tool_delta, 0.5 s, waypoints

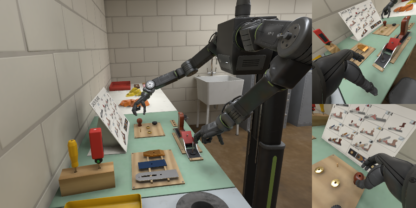R -115 418 1283, 11 92 -37, -95 0 -30, 39, tips 13 17 104, 19 68 106, 5 68 105, -8 34 55, -18 33 49. L 205 381 773, 11 93 35, 96 0 -29, 81, tips 12 11 103, 20 -88 105, 5 -89 105, -8 -34 55, -18 -32 50. Base. Camera 1357, -1 27 96, 100 3 0

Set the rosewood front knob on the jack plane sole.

R492509506500499500515t500489500i501504500m500504500r500500501l500500501 L507514512499501502500t500499500i500499500m500501500r500500500l500500500 B500500500
